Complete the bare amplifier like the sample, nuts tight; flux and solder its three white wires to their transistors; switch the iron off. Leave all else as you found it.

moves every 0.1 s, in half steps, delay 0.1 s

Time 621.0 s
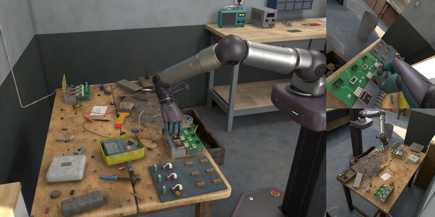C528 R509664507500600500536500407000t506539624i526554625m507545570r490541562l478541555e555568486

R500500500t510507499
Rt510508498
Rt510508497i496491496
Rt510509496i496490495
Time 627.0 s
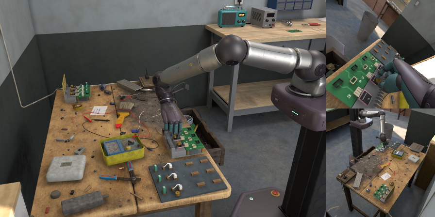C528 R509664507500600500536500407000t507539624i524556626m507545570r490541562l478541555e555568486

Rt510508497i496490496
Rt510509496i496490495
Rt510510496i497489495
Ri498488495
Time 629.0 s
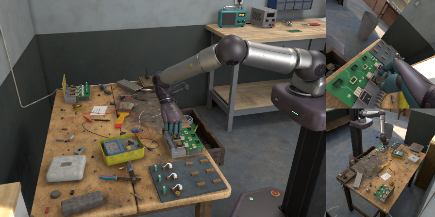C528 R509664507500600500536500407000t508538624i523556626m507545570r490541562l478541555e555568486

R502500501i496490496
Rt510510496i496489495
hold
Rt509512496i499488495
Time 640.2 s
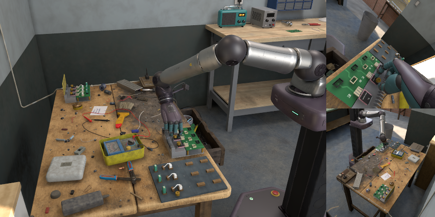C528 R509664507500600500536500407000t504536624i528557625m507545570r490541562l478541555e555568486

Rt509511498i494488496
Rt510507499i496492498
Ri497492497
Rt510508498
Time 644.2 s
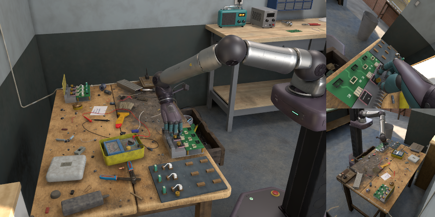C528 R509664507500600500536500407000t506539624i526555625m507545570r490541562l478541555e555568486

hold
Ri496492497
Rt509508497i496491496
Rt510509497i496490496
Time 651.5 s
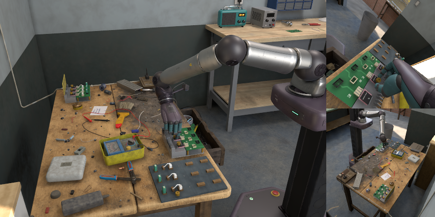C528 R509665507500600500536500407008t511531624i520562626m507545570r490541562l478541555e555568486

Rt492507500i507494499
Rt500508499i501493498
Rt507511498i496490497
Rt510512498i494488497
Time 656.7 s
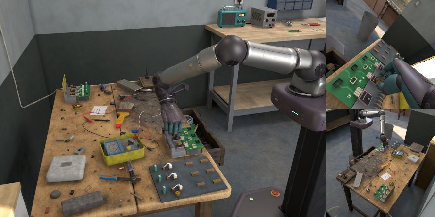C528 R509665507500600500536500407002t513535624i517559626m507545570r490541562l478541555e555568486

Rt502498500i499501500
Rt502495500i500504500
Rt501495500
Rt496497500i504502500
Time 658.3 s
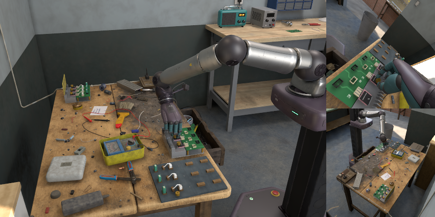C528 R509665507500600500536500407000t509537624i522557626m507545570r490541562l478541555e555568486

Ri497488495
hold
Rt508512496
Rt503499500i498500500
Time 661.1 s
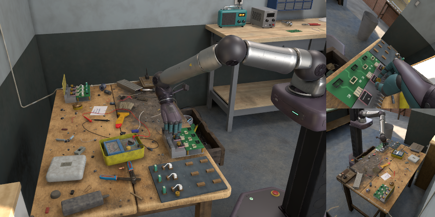C528 R509665507500600500536500407006t516532624i516562626m507545570r490541562l478541555e555568486

Rt499498500i500501499
hold
Rt500501500i500500501
Rt500500501i500500501m500500502r500500502l500500501
Ri500501500m499500502l500500502
Rr500500502
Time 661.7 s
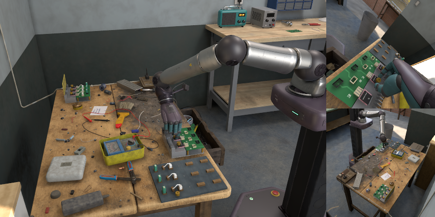C528 R509665507500600500536500407009t516530624i515563626m507545571r490541563l478541556e555568486

Rm500500501r500500502l500500502
R501500498m500499501
R503500497r500499501
Rm500499501r500499501l501498501
Rm500499501
Rl501499501
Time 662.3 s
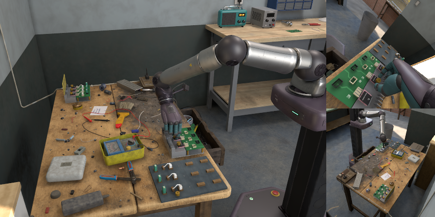C528 R509665507500600500536500407009t516530625i516564625m506545573r490540566l478540559e555568486

Rm500499501
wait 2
Rt499507499i500495500
hold
Ri500495500
Rt500499500i500495500
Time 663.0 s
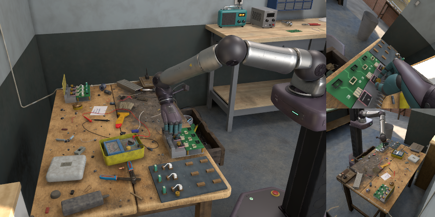C528 R509665507500600500536500407003t515533625i516560626m506543574r490540566l479539560e555568486

Rt501504499i501496499
Rt501509497i501493497m500500498r500500498l500500498
Rt501514496i502490496m500500497r500500497
Rm500500497l501500497
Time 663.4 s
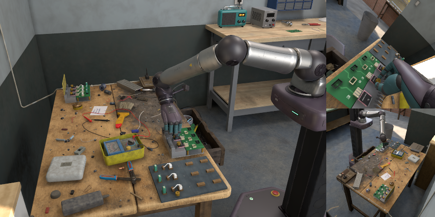C528 R509665506500600500536500407003t515533625i516558625m506543574r490540566l479539559e555568486

Rm500500497r500500497
Rm500500497r500500497l501501497
Rm500500497r500500497
hold
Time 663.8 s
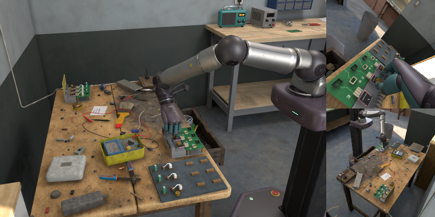C528 R509665507500600500536500407002t515534624i516558625m506544569r490540561l479540555e555568486

Rm500500497r500500497l500500498
hold
Rm500500497r500501497l500500498
hold
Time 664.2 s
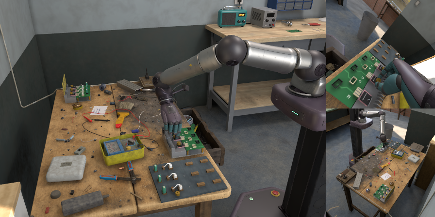C528 R509665507500600500536500407002t515534624i516558625m506544566r491540558l479540553e555568486

Rm500500497l500501499
Rm500501498r499501499
hold
hold
Rr500502499l500501499
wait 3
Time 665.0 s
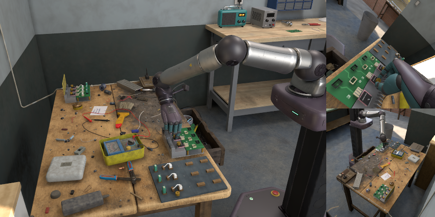C528 R509665507500600500536500407002t515534624i516558625m507545563r490543556l478542551e555568486

hold
R501498498
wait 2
Rt501506498i501495498m500500501r500500501l500500501
Rt500496500i500504500m500500502r500499502
Rt498496500i501505500m500500503r500499502l500499502
R503498500t494498500i505503500m500500503r500499502l501499502
Rt490502500i509499500r500500502
Rt490505500i510495500m500500502r500500502l501500502
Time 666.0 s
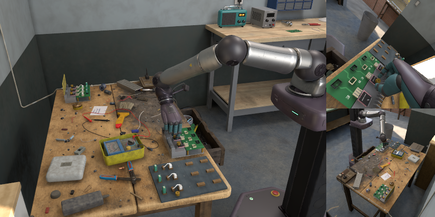C528 R509665506500600500536500407008t513530624i518562625m507545566r490542558l478541553e555568485

R502498501t493506500i506494500
Rt500508499i500492499r500500501
Rt507511499i495489498m500500501r500500501
Rt510512498i494488496
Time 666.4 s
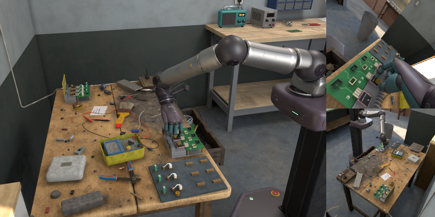C528 R509665506500600500536500407000t504537624i526554625m507545568r490542560l479541555e555568485

Rt511507499i496493497m500500501l500500501
hold
Rt511508498i497493497r500500501
Ri497492496m500500501
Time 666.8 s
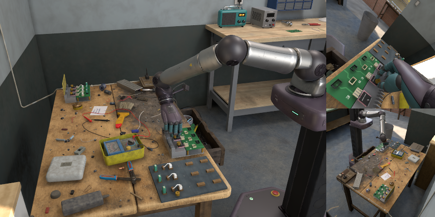C528 R509665506500600500536500407000t507537625i524554625m507545569r490542561l479541555e555568485

Rt511510497i496491496
Rt511511496i496491496
Ri496490496
Rt511513496
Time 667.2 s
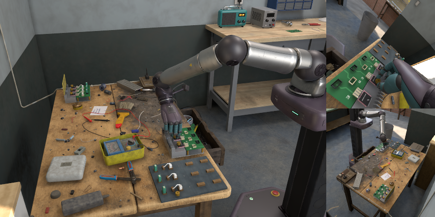C528 R509665506500600500536500407000t509535625i520556625m507545570r490542562l479541556e555568485

hold
Rt505499500i499502500
Rt504496500i499505500
Ri499506500
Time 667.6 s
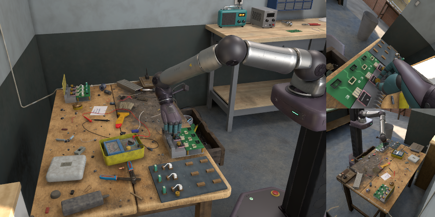C528 R509665506500600500536500407003t513533625i516557625m507545570r490542562l479541556e555568485

Rt499498499i503504500
Rt492501499i508500500
Rt488504500i511496500
Rt489506500i509494500
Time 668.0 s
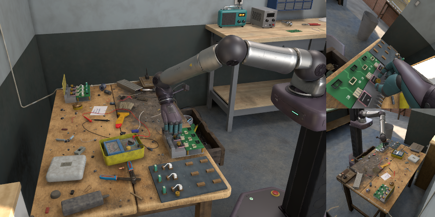C528 R509665506500600500536500407008t510530624i521562625m507545570r490542562l479541556e555568485

Rt496507500i503493499
Rt505510499i498491498
Rt510512498i494488496
Rt511508499i495492497
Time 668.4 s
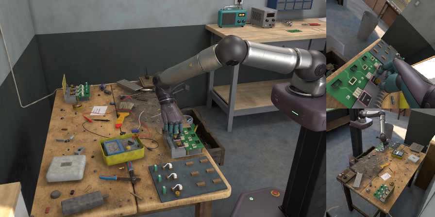C528 R509665506500600500536500407000t504538624i527554625m507545570r490542562l479541556e555568485

Rt511506499
Rt511507499
Rt511508498i497492497
Rt511509497i496492496
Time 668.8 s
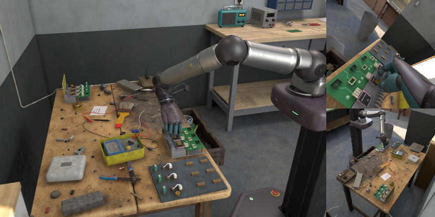C528 R509665506500600500536500407000t507538625i524554625m507545570r490542562l479541556e555568485

Rt512509497i496491496
Rt512510496i497490496
Ri497490496
hold
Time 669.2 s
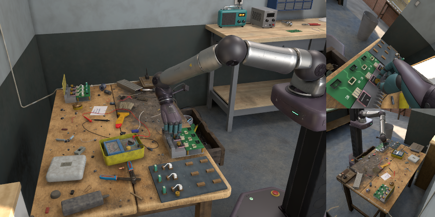C528 R509665506500600500536500407000t509536624i519556625m507545570r490542562l479541556e555568485

Rt506499500i498502500
Rt505497500i499505500
Rt505495500i499506500
Rt502497500i501504500
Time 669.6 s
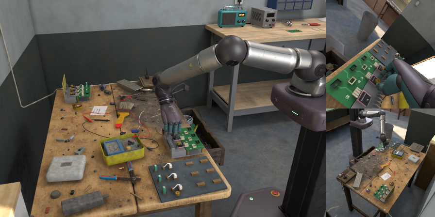C528 R509665506500600500536500407004t512532624i516559625m507545570r490542562l479541556e555568485

Rt495500500i506502500
Rt489503500i510498500
Rt489506500i511495500
Rt494507500i506494500
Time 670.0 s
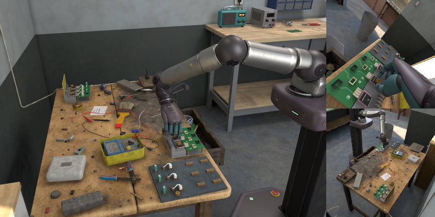C528 R509665506500600500536500407007t507531625i524561625m507545570r490542562l479541556e555568485

Rt502509500i500492499
Rt508511498i495489497
Rt510512498i494488496
Rt511507499i496492498
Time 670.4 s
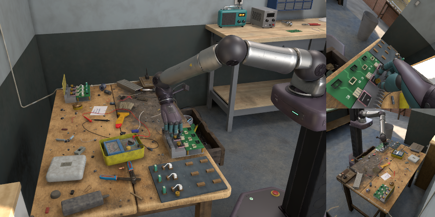C528 R509665506500600500536500407000t505538625i526554625m507545570r490542562l479541556e555568485

Rt511507499i496492497
Rt511508498
Rt511509497i496492496
Ri496491496
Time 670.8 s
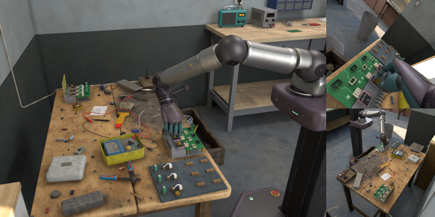C528 R509665506500600500536500407000t507536625i523554625m507545570r490542562l479541556e555568485

Rt511511496i496491496
Rt511512496i497490496
Rt511513496
hold
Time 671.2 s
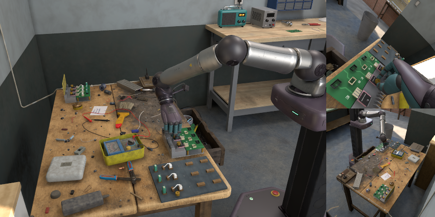C528 R509665506500600500536500407001t510534624i517556625m507545570r490542562l479541556e555568485

Rt506498500i498503500
Rt505495500i498506500
Ri499506500
Rt498499500i504504500
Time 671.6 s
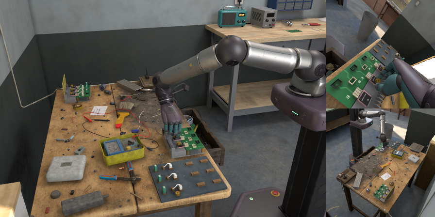C528 R509665506500600500536500407007t515531625i516560625m507545570r490542562l479541556e555568485

Rt492502500i509500500
Rt488505500i511496500
Rt491507500i508494500
Rt498508499i502492499
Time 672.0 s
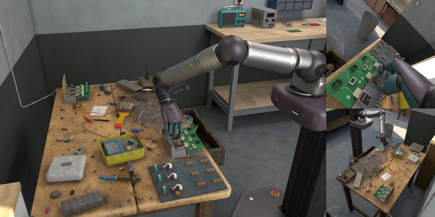C528 R509665506500600500536500407003t504534625i527559625m507545570r490542562l479541556e555568485

Rt506510499i496490498
Rt510511498i494488496
Rt511507499i495492497
hold
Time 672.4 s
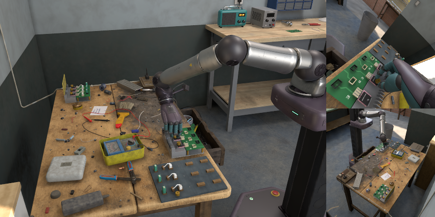C528 R509665506500600500536500407000t506538625i524554625m507545570r490542562l479541556e555568485

Rt511508498i497493497
Ri497492497
Rt511510497i497492496
Rt511510497i496491496
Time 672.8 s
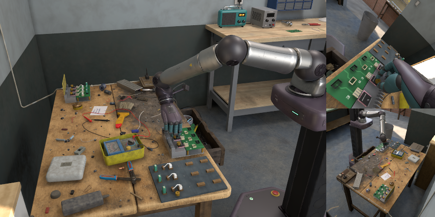C528 R509665506500600500536500407000t507536625i522555625m507545570r490542562l479541556e555568485

Rt512511496
Ri498490496
Rt511513496
Rt506513496i500490496
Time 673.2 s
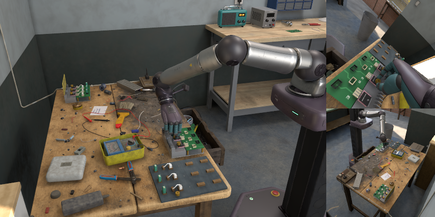C528 R509665506500600500536500407002t511534625i517556625m507545570r490542562l479541556e555568485

Rt505506498i500496498
Rt505498500i499504500
Rt505496500i499506500
Rt503497500
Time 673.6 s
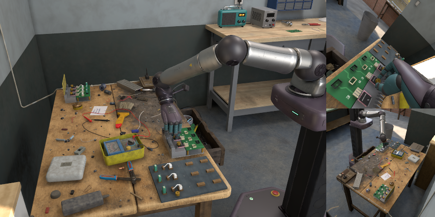C528 R509665506500600500536500407006t515531625i516560625m507545570r490542562l479541556e555568485

hold
Rt499499500i500501500
Ri501500500
Ri500501500m500500501r500500501l500500501
Rt500501500m500500502r500499503l500500502
Rr500498504
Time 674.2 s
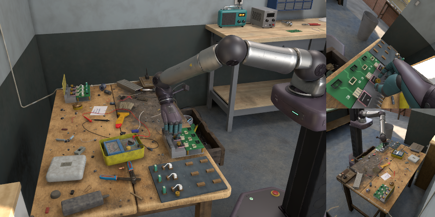C528 R509665506500600500536500407010t515529625i516563625m507545571r490542562l478541556e555568485

Rm500500502
Rl500499501
R502500501l501498502
Rm500499501
Rl500499501
hold
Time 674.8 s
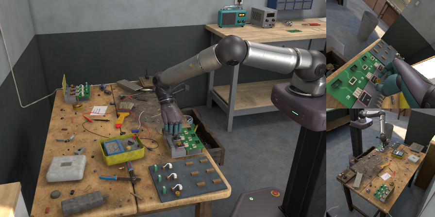C528 R509665506500600500536500407009t516530625i516564625m507544573r490540566l479539559e555568485

hold
Rt500506500i500497501
hold
Rt499501500i500495500
Ri501493499
Ri501493499
